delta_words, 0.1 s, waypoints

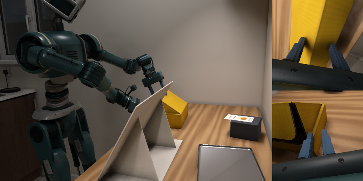R 65 342 1164, 91 42 1, 1 0 -100, 18. L 121 288 1291, 39 91 -15, -86 42 30, 55. Base. Camera 431, -1 20 98, 100 4 0

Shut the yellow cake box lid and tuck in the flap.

R left 1 down 3 tipaway 0 L right 4 down 5 near 1 tipnear 2 tipright 6 close 8 B500500500
